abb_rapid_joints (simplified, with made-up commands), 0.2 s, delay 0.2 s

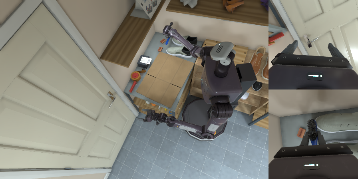R joints 5 37 45 77 -11 -94 -102, 326 -757 954, -13 -42 -90, -89 45 -8, 28. L joints 8 18 -18 100 -6 -25 -10, 658 127 997, 93 -28 -25, 37 78 50, 110. Torso joints 784. Base. Camera 391 552 2394, 21 -43 -88, -97 0 -23
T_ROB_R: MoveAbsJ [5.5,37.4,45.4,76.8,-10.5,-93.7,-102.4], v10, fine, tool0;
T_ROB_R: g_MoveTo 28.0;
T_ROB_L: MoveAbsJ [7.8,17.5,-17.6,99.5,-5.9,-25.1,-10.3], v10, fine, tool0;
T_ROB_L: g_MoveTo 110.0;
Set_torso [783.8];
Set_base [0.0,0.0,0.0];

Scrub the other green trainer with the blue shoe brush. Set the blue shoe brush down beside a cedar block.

T_ROB_R: MoveAbsJ [12.0,41.4,21.6,72.2,-4.1,-91.6,-87.8], v500, fine, tool0;
T_ROB_R: g_MoveTo 18.4;
T_ROB_L: MoveAbsJ [7.7,17.5,-17.6,99.6,-5.8,-25.2,-10.3], v10, fine, tool0;
Set_base [-0.1,0.2,0.0];
